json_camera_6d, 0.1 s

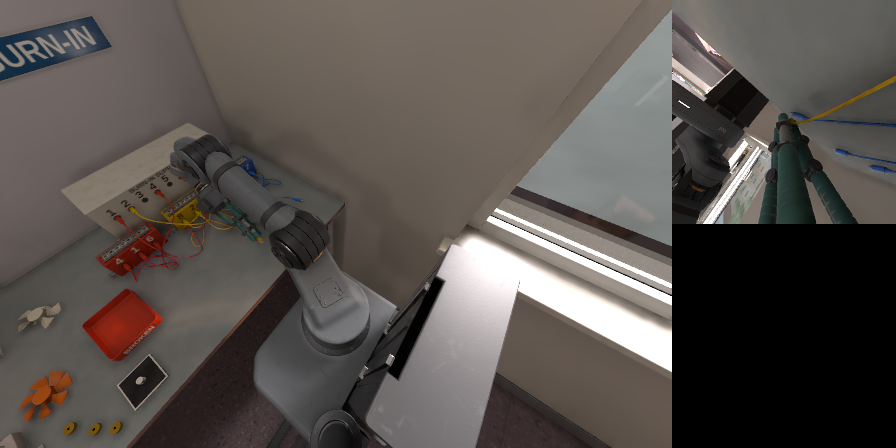R -266 37 781, 65 73 20, -46 17 87, 13. Base. Camera 727, 0 -58 -82
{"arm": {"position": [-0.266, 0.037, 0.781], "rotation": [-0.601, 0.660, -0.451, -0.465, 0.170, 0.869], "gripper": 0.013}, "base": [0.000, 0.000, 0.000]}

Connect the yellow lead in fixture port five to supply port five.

{"arm": {"position": [-0.283, 0.015, 0.765], "rotation": [-0.786, 0.520, -0.334, -0.361, 0.052, 0.931], "gripper": 0.000}, "base": [0.000, 0.000, 0.000]}
